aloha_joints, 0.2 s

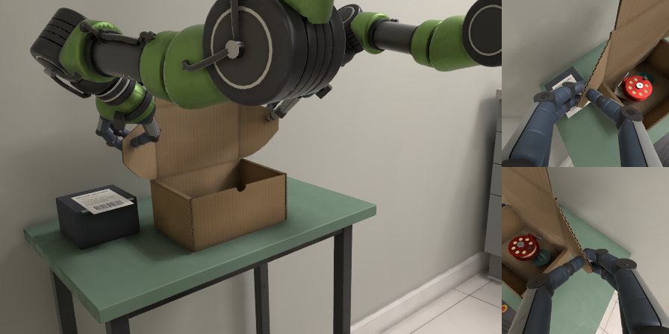R joints 18 -9 106 47 -93 25, 515 -217 196, 72 19 -67, 47 -85 26, 0, tips 0 -9 143, 12 4 145, -12 11 146. L joints 3 2 94 47 -95 23, 568 104 196, 62 -40 -68, -71 -66 -25, 0, tips 0 9 144, 12 -5 145, -12 -11 146. Torso joints 776. Base. Camera -166 586 387, 66 -70 -28, -74 -67 -4
[0.050, 0.041, 1.643, 0.827, -1.666, 0.396, 0.00, 0.000, 0.009, 0.144, 0.012, -0.005, 0.145, -0.012, -0.011, 0.146, 0.311, -0.166, 1.855, 0.825, -1.623, 0.435, 0.00, 0.000, -0.009, 0.143, 0.012, 0.004, 0.145, -0.012, 0.011, 0.146, 0.776, 0.000, 0.000, 0.000]

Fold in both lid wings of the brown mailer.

[-0.011, -0.077, 1.762, 0.862, -1.510, 0.611, 0.00, 0.000, -0.001, 0.139, 0.012, 0.005, 0.141, -0.012, -0.002, 0.143, 0.223, -0.277, 1.940, 0.859, -1.426, 0.651, 0.00, 0.000, -0.001, 0.140, 0.012, -0.005, 0.141, -0.012, 0.002, 0.142, 0.776, 0.000, 0.000, 0.000]
